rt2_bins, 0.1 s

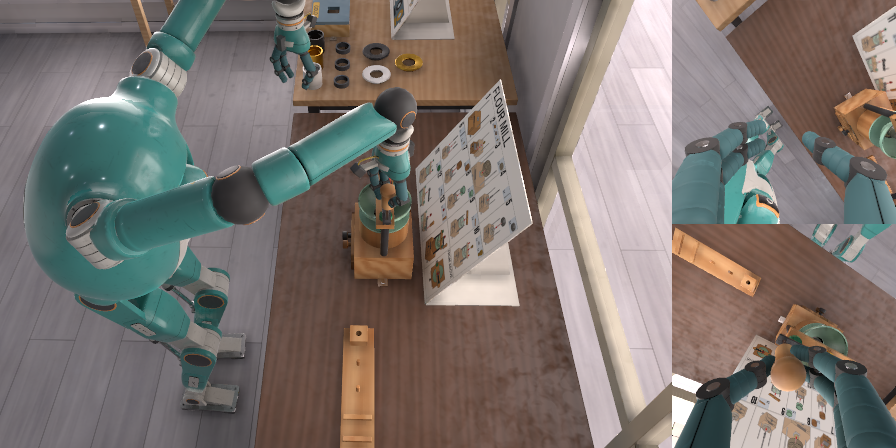R 598 -100 324, -2 3 -100, -52 85 3, 13, tips 0 -15 144, 12 15 146, -12 16 146. L 388 243 351, -1 -1 -100, 80 -60 0, 39, tips 0 29 145, 12 -28 146, -12 -28 146. Base. Camera 549 -874 1221, -5 62 -79, 100 3 -3

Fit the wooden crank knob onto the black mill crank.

0 128 128 125 129 129 128 255 128 128 128 128 128 128 128 128 128 128 128 128 128 128 128 176 128 128 128 128 128 128 128 128 128 128 128 128
